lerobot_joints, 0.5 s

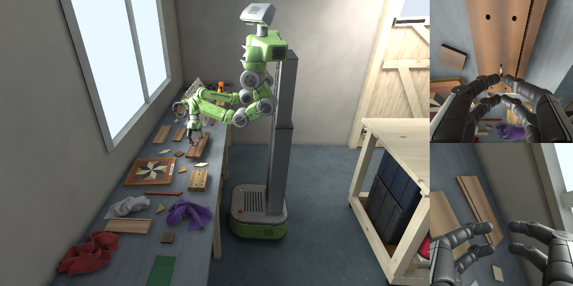R joints -10 -34 70 68 15 -56 41, 623 -99 985, 83 15 -54, 56 -34 76, 20, tips 18 -18 130, 18 18 130, -18 18 131, -18 -18 131. L joints -15 -31 75 64 34 -143 61, 432 199 912, 2 37 -93, -100 4 0, 4, tips 18 10 147, 18 -10 147, -18 -7 146, -18 5 146. Torso joints 744. Base. Camera 114 1541 1729, 12 -85 -51, -99 -11 -5
{"right_j1.pos": -10.3, "right_j2.pos": -33.7, "right_j3.pos": 70.5, "right_j4.pos": 68.5, "right_j5.pos": 14.9, "right_j6.pos": -56.2, "right_j7.pos": 40.9, "right_grip.pos": 16, "right_thumb_x.pos": 18.1, "right_thumb_y.pos": -18.4, "right_thumb_z.pos": 130.3, "right_index_x.pos": 18.4, "right_index_y.pos": 17.8, "right_index_z.pos": 130.5, "right_middle_x.pos": -18.4, "right_middle_y.pos": 17.5, "right_middle_z.pos": 131.2, "right_ring_x.pos": -18.4, "right_ring_y.pos": -17.7, "right_ring_z.pos": 130.6, "left_j1.pos": -14.8, "left_j2.pos": -30.9, "left_j3.pos": 74.7, "left_j4.pos": 63.7, "left_j5.pos": 33.5, "left_j6.pos": -143.2, "left_j7.pos": 61.2, "left_grip.pos": 3, "left_thumb_x.pos": 17.9, "left_thumb_y.pos": 10.1, "left_thumb_z.pos": 146.7, "left_index_x.pos": 18.4, "left_index_y.pos": -9.6, "left_index_z.pos": 147.0, "left_middle_x.pos": -18.4, "left_middle_y.pos": -7.0, "left_middle_z.pos": 146.0, "left_ring_x.pos": -18.4, "left_ring_y.pos": 5.2, "left_ring_z.pos": 146.0, "t1.pos": 743.6, "forward.pos": 0.0, "left.pos": 0.0, "turn_left.pos": 0.0}

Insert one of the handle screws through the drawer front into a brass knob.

{"right_j1.pos": -10.3, "right_j2.pos": -33.8, "right_j3.pos": 70.5, "right_j4.pos": 68.5, "right_j5.pos": 14.9, "right_j6.pos": -56.2, "right_j7.pos": 40.9, "right_grip.pos": 16, "right_thumb_x.pos": 18.1, "right_thumb_y.pos": -18.3, "right_thumb_z.pos": 130.3, "right_index_x.pos": 18.4, "right_index_y.pos": 17.9, "right_index_z.pos": 130.4, "right_middle_x.pos": -18.4, "right_middle_y.pos": 17.6, "right_middle_z.pos": 131.1, "right_ring_x.pos": -18.4, "right_ring_y.pos": -18.0, "right_ring_z.pos": 130.0, "left_j1.pos": -14.1, "left_j2.pos": -29.7, "left_j3.pos": 73.6, "left_j4.pos": 62.5, "left_j5.pos": 33.6, "left_j6.pos": -142.3, "left_j7.pos": 60.2, "left_grip.pos": 0, "left_thumb_x.pos": 17.9, "left_thumb_y.pos": 4.7, "left_thumb_z.pos": 144.6, "left_index_x.pos": 18.4, "left_index_y.pos": -1.0, "left_index_z.pos": 143.7, "left_middle_x.pos": -18.4, "left_middle_y.pos": -1.9, "left_middle_z.pos": 143.8, "left_ring_x.pos": -18.4, "left_ring_y.pos": -0.8, "left_ring_z.pos": 143.2, "t1.pos": 743.6, "forward.pos": 0.0, "left.pos": 0.0, "turn_left.pos": 0.0}
